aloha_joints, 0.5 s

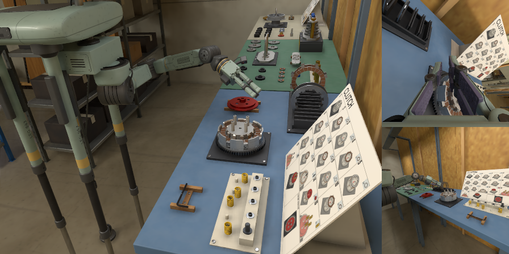R joints -101 82 75 124 81 44 -46, 715 150 146, 78 -43 -46, 4 -69 72, 13. Torso joints 618. Base. Camera 834 -919 605, -29 82 -49, 95 29 -8
[-1.757, 1.426, 1.315, 2.172, 1.410, 0.775, -0.797, 0.11, 0.618, 0.000, 0.000, 0.000]

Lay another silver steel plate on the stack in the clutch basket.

[-1.518, 1.702, 1.360, 1.890, 1.607, 0.894, -0.599, 0.11, 0.618, 0.000, 0.000, 0.000]
